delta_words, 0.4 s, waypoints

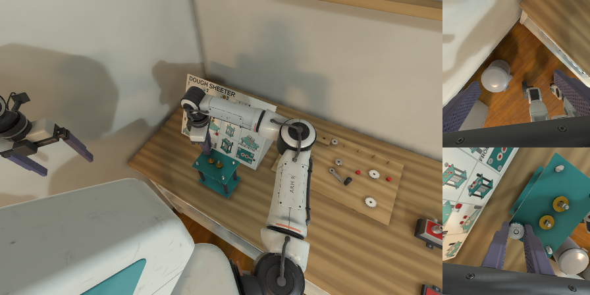R -124 715 465, 0 100 0, -13 0 -99, 25. L -524 542 322, 0 100 0, 95 0 30, 128. Base. Camera 890, -8 84 54, 100 10 0

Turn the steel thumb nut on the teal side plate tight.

R right 0 cw 2 open 15 L right 0 B500500500
